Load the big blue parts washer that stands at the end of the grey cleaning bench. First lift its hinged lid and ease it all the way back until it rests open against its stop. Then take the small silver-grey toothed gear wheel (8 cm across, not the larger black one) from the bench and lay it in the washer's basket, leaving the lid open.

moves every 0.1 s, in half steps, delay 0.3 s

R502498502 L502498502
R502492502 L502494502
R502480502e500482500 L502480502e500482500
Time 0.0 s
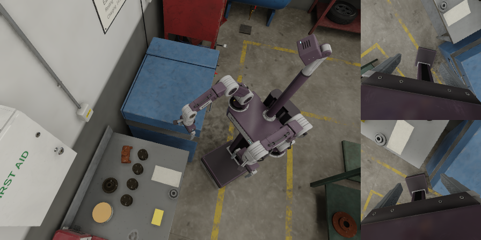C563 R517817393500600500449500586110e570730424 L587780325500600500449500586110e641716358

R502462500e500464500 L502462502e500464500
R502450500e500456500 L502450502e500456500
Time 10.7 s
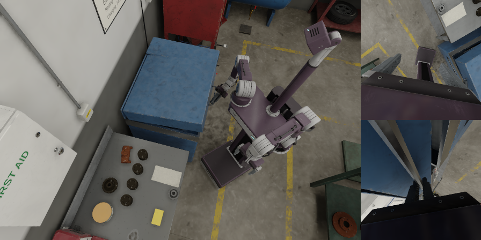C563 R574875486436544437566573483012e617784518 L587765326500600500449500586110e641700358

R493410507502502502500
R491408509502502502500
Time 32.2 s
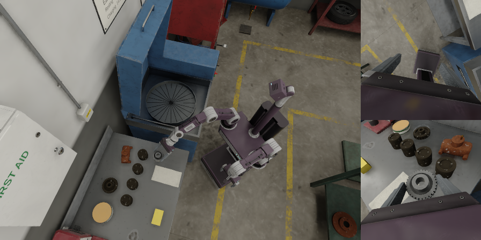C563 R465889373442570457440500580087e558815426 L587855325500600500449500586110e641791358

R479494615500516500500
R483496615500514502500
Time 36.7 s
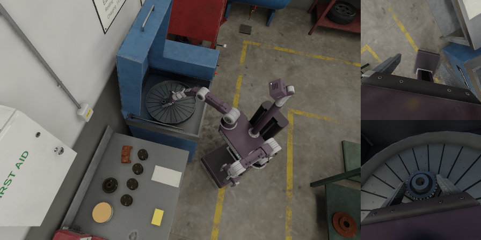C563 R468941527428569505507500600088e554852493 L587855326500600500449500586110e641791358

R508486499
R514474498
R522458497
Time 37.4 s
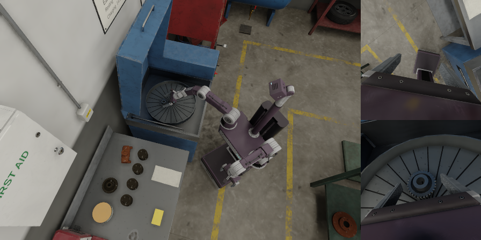C563 R470936527428569505507500600110e556846493 L587855326500600500449500586110e641791358

R550406494498500482500
R550406494498500482500
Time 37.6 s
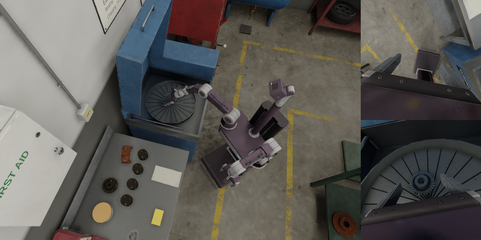C563 R474929527430571505507500600110e558838492 L587855326500600500449500586110e641791358

R548408495498500482500
R542418495498500486500
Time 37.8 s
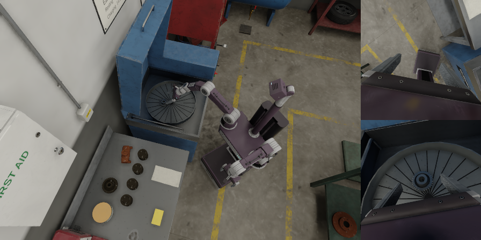C563 R479919527434575505508500600110e561828490 L587855326500600500449500586110e641791358

R536432498
R528448499500500496500
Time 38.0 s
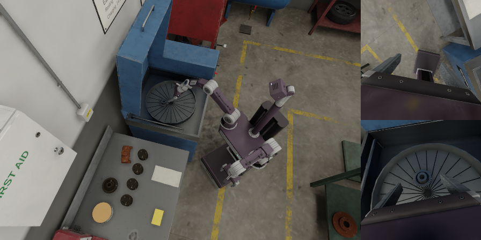C563 R484909526438579505508500600110e565820488 L587855326500600500449500586110e641791358

R520462500
R510480499
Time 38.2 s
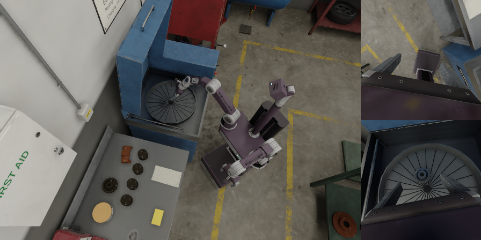C563 R487902526442581505508500600110e569814485 L587855326500600500449500586110e641791358

R504492498
hold
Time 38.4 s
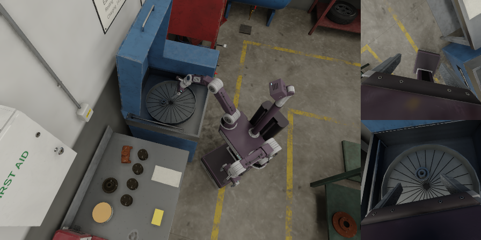C563 R491894526443582505508500600110e572810483 L587855326500600500449500586110e641791358

hold
hold
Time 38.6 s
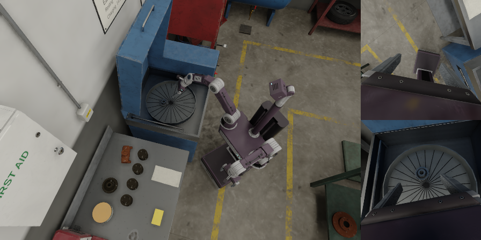C563 R492892526444583505508500600110e573809483 L587855326500600500449500586110e641791358

hold
hold
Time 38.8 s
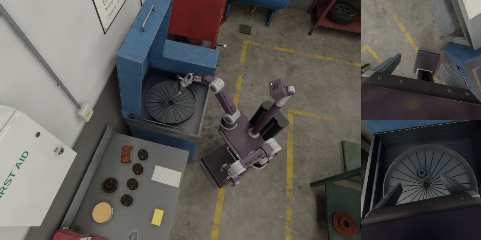C563 R492892526444583504508500600110e573809483 L587855326500600500449500586110e641791358

hold
hold
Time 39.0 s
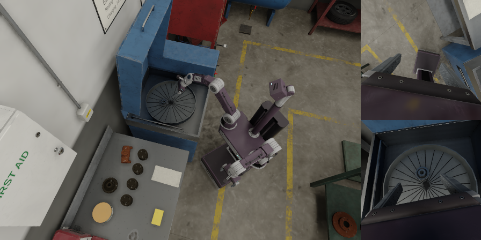C563 R492892525444583504508500600110e573809483 L587855326500600500449500586110e641791358

hold
hold
